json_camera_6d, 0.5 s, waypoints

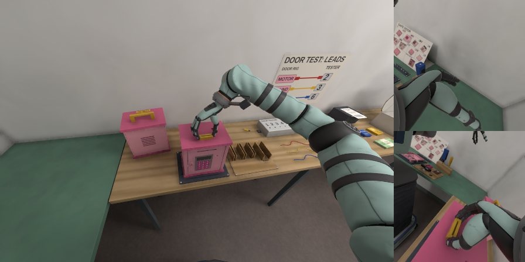R 31 14 461, 2 88 47, -99 8 -10, 42, tips 10 12 104, 20 66 105, 6 67 105. L -485 3 151, -60 -6 80, 56 -75 36, 81, tips 13 10 103, 18 -89 104, 3 -89 105. Base. Head -10 32. Camera 528, 3 -75 -67
{"right": {"position": [0.031, 0.014, 0.461], "rotation": [0.127, 0.462, -0.878, -0.992, 0.076, -0.103], "gripper": 0.042, "thumb": [0.010, 0.012, 0.104], "index": [0.020, 0.066, 0.105], "middle": [0.006, 0.067, 0.105]}, "left": {"position": [-0.485, 0.003, 0.151], "rotation": [-0.574, -0.662, -0.482, 0.557, -0.747, 0.362], "gripper": 0.081, "thumb": [0.013, 0.010, 0.103], "index": [0.018, -0.089, 0.104], "middle": [0.003, -0.089, 0.105]}, "base": [0.000, 0.000, 0.000], "head": [-0.174, 0.557]}

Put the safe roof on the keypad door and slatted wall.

{"right": {"position": [0.031, 0.016, 0.463], "rotation": [0.127, 0.463, -0.877, -0.992, 0.076, -0.103], "gripper": 0.027, "thumb": [0.013, 0.039, 0.097], "index": [0.019, 0.052, 0.102], "middle": [0.005, 0.052, 0.101]}, "left": {"position": [-0.485, 0.003, 0.151], "rotation": [-0.574, -0.662, -0.483, 0.557, -0.747, 0.362], "gripper": 0.081, "thumb": [0.013, 0.010, 0.103], "index": [0.018, -0.089, 0.104], "middle": [0.003, -0.089, 0.105]}, "base": [0.000, 0.000, 0.000], "head": [-0.174, 0.557]}
